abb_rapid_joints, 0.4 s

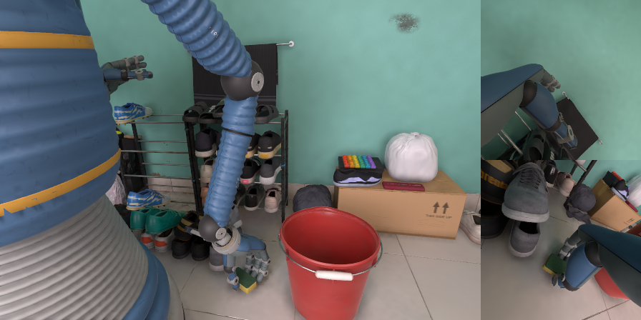R joints 52 20 21 76 7 56 -8, 367 -387 29, -7 -1 -100, 88 -47 -5, 47, tips 26 34 198, 37 108 200, 7 106 199, -22 107 194. L joints 80 33 48 115 -52 92 30, 657 56 743, 59 -79 14, -75 -61 -28, 154, tips 26 17 196, 37 -167 199, 7 -168 200, -22 -169 194. Torso joints 6. Camera -374 -609 771, 90 25 -36, 25 -97 -6
T_ROB_R: MoveAbsJ [51.9,19.8,21.0,76.0,6.8,56.2,-8.3], vmax, fine, tool0;
T_ROB_R: g_MoveTo 46.9;
T_ROB_R: Set_thumb [26.4,34.2,198.4];
T_ROB_R: Set_index [37.3,107.8,200.0];
T_ROB_R: Set_middle [7.1,106.1,199.5];
T_ROB_R: Set_ring [-21.7,107.5,193.7];
T_ROB_L: MoveAbsJ [79.7,33.0,47.9,114.7,-52.4,92.4,29.5], vmax, fine, tool0;
T_ROB_L: g_MoveTo 153.6;
T_ROB_L: Set_thumb [26.5,17.3,196.4];
T_ROB_L: Set_index [37.1,-167.0,198.5];
T_ROB_L: Set_middle [7.0,-167.6,199.6];
T_ROB_L: Set_ring [-22.1,-168.6,193.6];
Set_torso [6.0];

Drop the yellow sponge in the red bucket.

T_ROB_R: MoveAbsJ [53.5,21.0,21.4,72.3,7.0,50.3,-10.0], vmax, fine, tool0;
T_ROB_R: g_MoveTo 31.5;
T_ROB_R: Set_thumb [27.4,38.0,197.6];
T_ROB_R: Set_index [37.3,106.2,199.8];
T_ROB_R: Set_middle [7.1,105.0,199.1];
T_ROB_R: Set_ring [-21.8,107.2,193.6];
T_ROB_L: MoveAbsJ [79.8,33.0,48.0,114.9,-52.3,92.4,29.5], vmax, fine, tool0;
Set_torso [4.9];
